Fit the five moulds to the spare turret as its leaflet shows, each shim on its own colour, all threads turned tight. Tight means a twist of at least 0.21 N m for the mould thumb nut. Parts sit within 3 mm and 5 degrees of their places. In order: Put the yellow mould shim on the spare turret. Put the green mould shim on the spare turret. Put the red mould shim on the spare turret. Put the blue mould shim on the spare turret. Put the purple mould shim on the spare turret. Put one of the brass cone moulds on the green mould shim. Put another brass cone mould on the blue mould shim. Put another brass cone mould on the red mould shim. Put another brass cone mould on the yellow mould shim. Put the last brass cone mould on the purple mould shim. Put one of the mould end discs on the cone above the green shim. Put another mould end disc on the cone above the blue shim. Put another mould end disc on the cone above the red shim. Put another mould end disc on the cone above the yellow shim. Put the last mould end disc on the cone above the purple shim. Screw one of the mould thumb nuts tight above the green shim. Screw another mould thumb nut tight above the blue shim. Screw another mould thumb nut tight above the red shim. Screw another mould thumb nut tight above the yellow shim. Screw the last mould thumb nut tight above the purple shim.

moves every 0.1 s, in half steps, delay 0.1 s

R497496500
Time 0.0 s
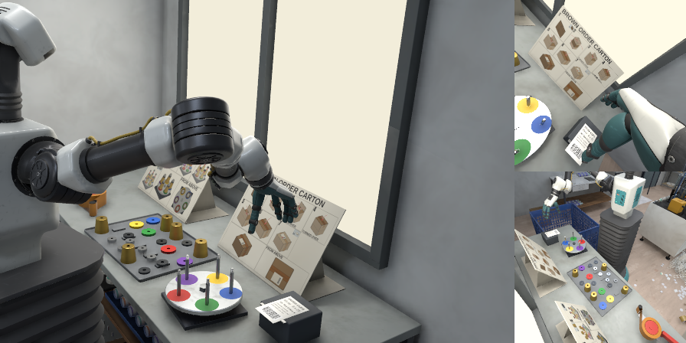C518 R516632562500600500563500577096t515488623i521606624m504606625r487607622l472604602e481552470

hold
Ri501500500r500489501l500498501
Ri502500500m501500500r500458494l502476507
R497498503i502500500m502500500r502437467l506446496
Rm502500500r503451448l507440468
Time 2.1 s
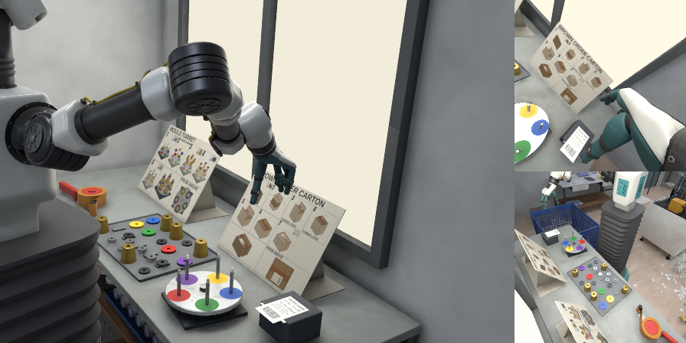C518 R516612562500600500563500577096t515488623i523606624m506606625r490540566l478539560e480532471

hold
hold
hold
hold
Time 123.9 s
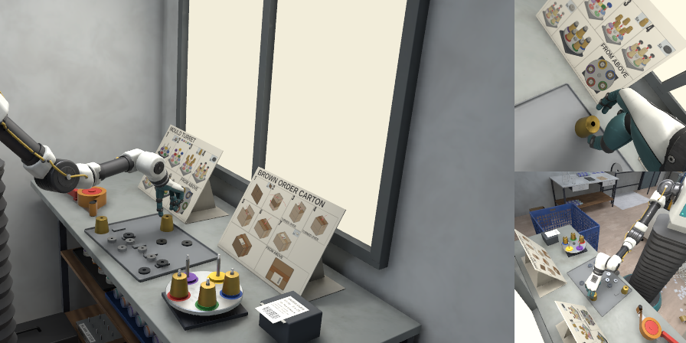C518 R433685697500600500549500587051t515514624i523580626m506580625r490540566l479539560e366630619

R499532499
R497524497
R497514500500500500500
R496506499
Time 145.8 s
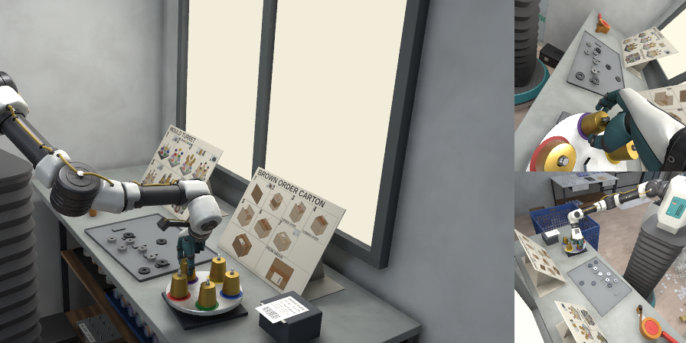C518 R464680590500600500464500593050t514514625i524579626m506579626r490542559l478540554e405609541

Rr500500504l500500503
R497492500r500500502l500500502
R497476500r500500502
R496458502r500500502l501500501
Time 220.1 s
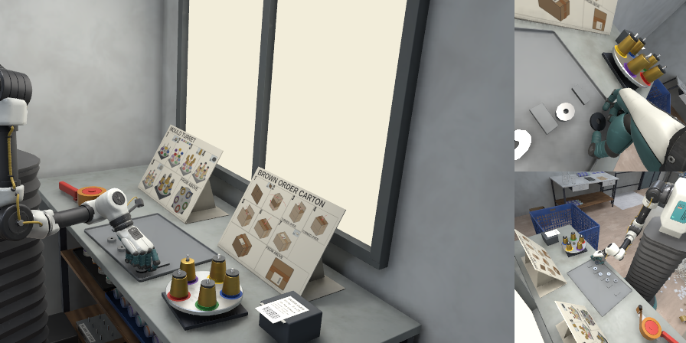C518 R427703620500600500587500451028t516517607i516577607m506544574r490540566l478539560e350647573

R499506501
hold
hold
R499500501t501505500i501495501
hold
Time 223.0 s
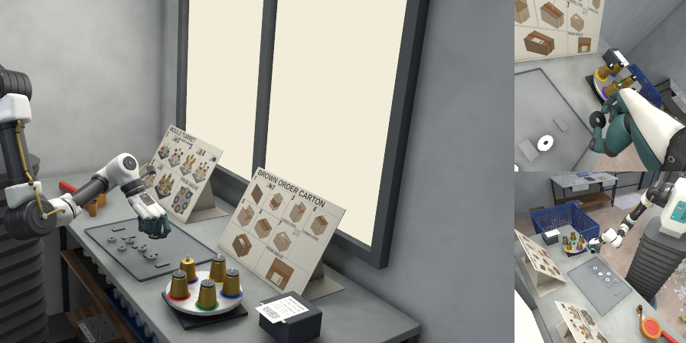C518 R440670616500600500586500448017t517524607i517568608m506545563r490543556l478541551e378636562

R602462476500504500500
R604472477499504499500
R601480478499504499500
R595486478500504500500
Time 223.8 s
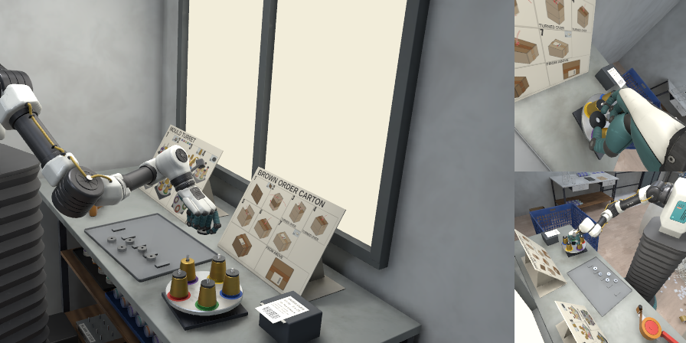C518 R473663608499600500583500445017t517524607i517568608m506545563r490543556l478541551e401617557

hold
hold
hold
B497499501
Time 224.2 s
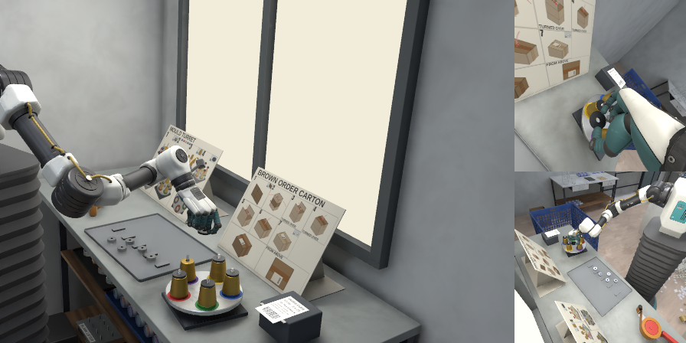C518 R473663608500600500584500445017t517524607i517568608m506545563r490543556l478541551e401617558

B488497504
B476493509
B465490512
B458488514
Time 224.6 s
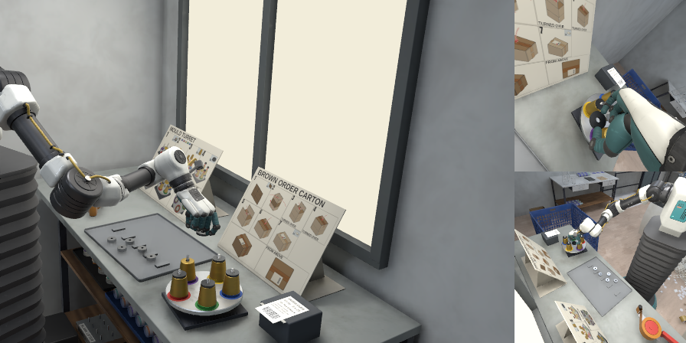C518 R471663605500600500584500446017t517524607i517568608m506545563r490543556l478541551e400617554

B455487515
R497494500 B457487515
B464489513
B473492509
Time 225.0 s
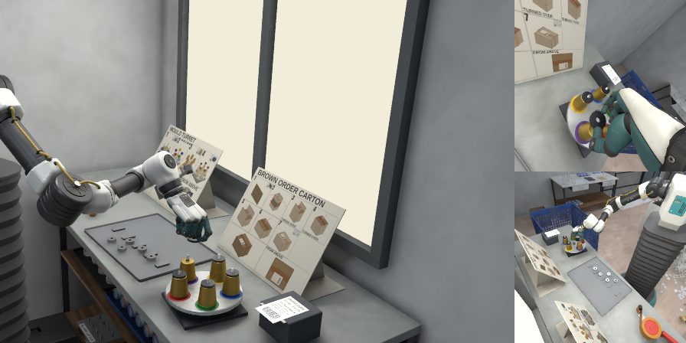C518 R466663592500600500587500451017t517524607i517568608m506545563r490543556l478541551e397615535

B485496505
hold
hold
hold
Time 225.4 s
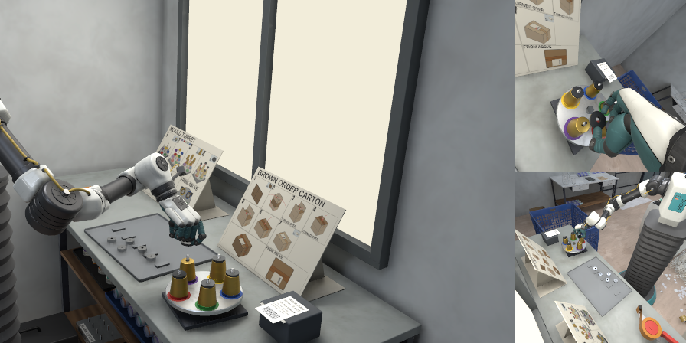C518 R464663588500600500587500451017t517524607i517568608m506545563r490543556l478541551e396617533

hold
hold
hold
hold
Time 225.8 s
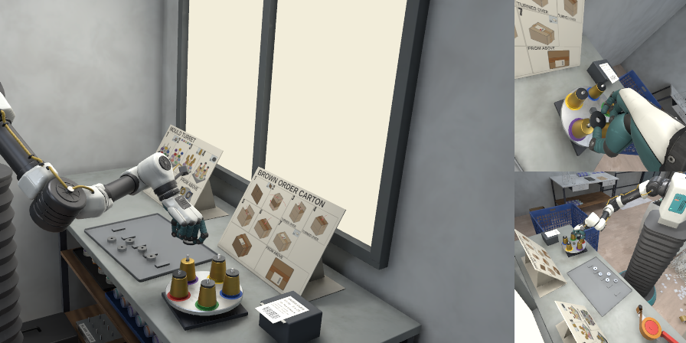C518 R465663590500600500587500451017t517524607i517568608m506545563r490543556l478541551e396617534

hold
hold
R496498499
R496510496
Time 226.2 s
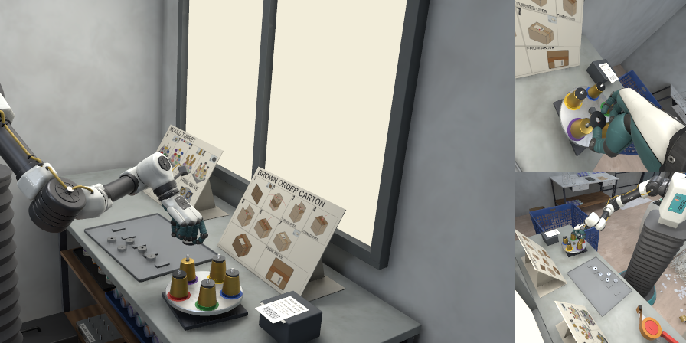C518 R464663590500600500587500451017t517524607i517568608m506545563r490543556l478541551e396617533

R497524495
R497534495
R497534495
R496524496
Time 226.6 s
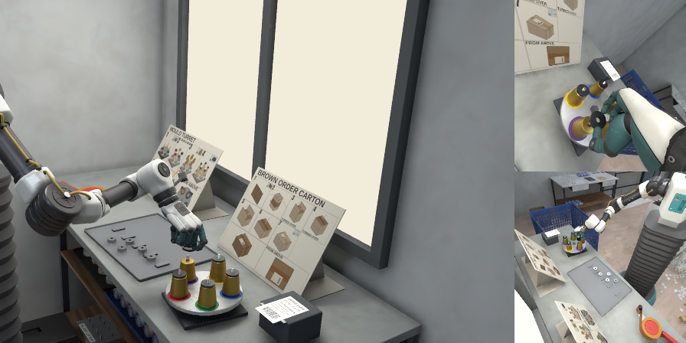C518 R464669589500600500587500451017t517524607i517568608m506545563r490543556l478541551e393621535

R497514497
R497510497
R497512497
R497514497
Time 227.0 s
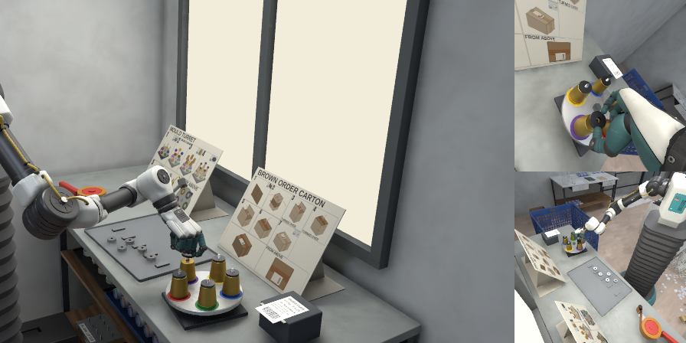C518 R464673589500600500587500451017t517524607i517568608m506545563r490543556l478541551e391623536

R497516500
R497516500
R497512500
R497506497
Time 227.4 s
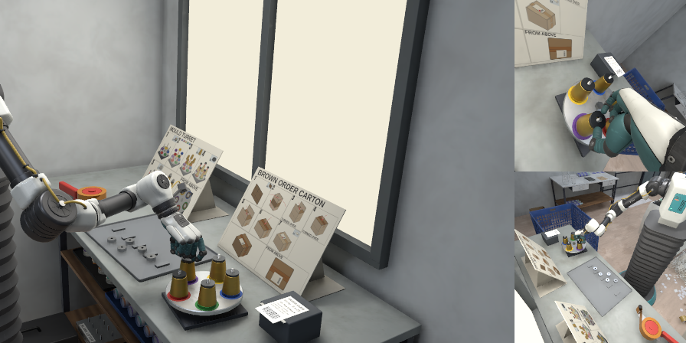C518 R464676589500600500587500451017t517524607i517568608m506545563r490543556l478541551e390625537

hold
hold
Rt500503499i501496499
Rt500501500i500500501
Rt500498500i500502500
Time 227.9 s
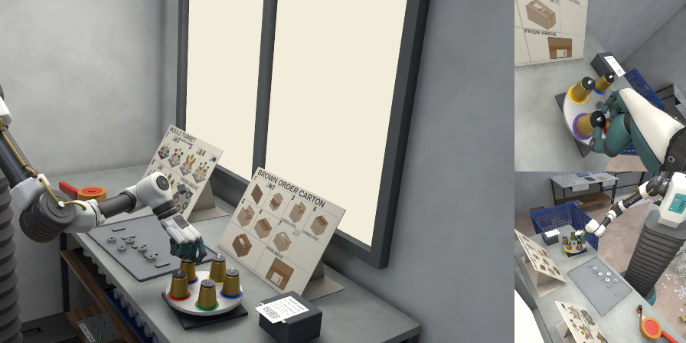C518 R464676589500600500587500451017t518524607i517568607m506545563r490543556l478541551e389626538

Rt499495501i499505500
Rt498492501i499508500m500499503r500499502l500499502
Rt499495499m500499506r500497503l500499504
Rm500500506r500498506l500499503
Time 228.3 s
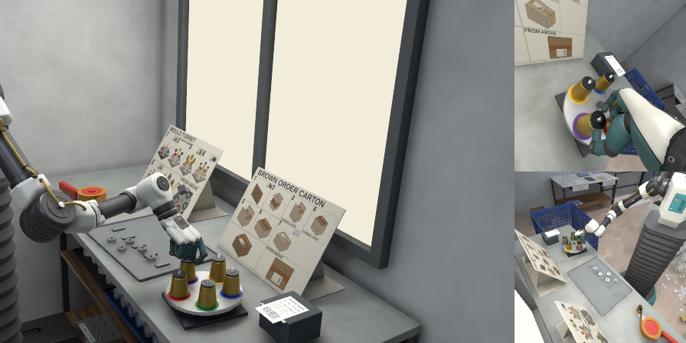C518 R464677589500600500587500451026t516518608i516574607m506544564r490542557l478541552e389626538

Rt500500499m500500506r500499504l501499505
Rm500500506
R499494499r500500502l501499504
R499484499r500500502l500500502
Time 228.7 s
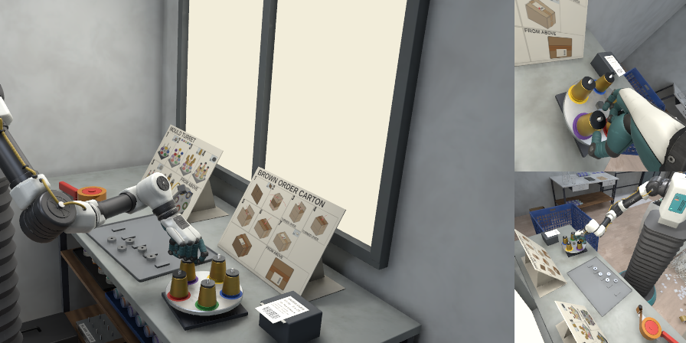C518 R464677589500600500587500451028t516517606i516576607m506544572r490540562l478540557e389626538

R497464500r500500502
R496442499r500500502
R497422497r500500502
R497430497
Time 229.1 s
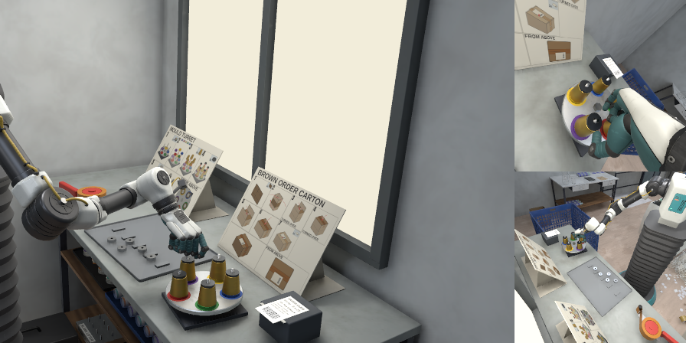C518 R464669589500600500587500451028t516517606i516576607m506544574r490540565l478539559e394619534

R499458499
hold
hold
hold
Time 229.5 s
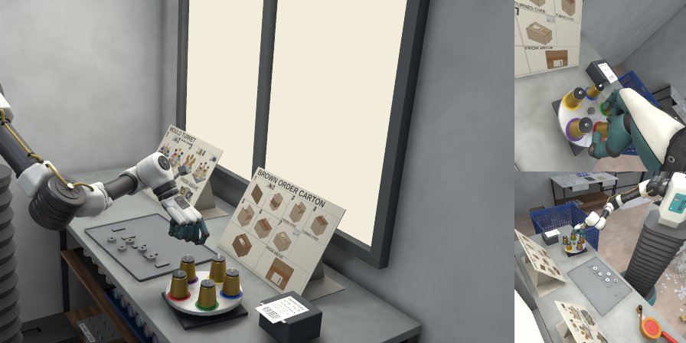C518 R464663589500600500587500451028t516517606i516576607m506544574r490540566l478539559e397614532

hold
R496496496
R494496495
hold
hold
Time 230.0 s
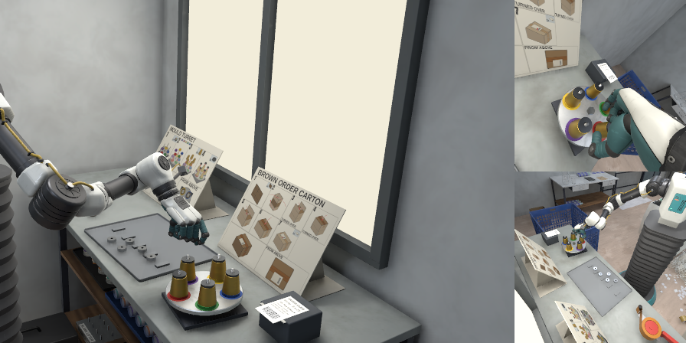C518 R464663589500600500587500451028t516517606i516576607m506544574r490540566l478539559e398613531

hold
Rt500500501i500501502m500500501
Rt501496507i500506509m499500509
Rt504487514i502517516m498510530
Rt499478515i505524514m499538546
Rt497477509i505518507m500553539
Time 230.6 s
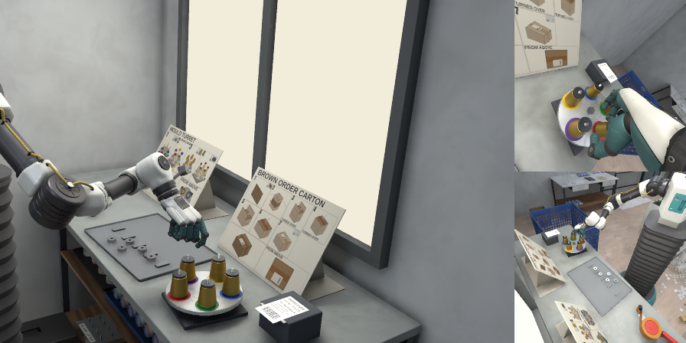C518 R464663589500600500587500451038t518512615i516585618m506544587r490540566l478539559e398613531

Rt497484502i505507501m502545518
Ri503503499m502525502
Rm501513499
Ri501503499
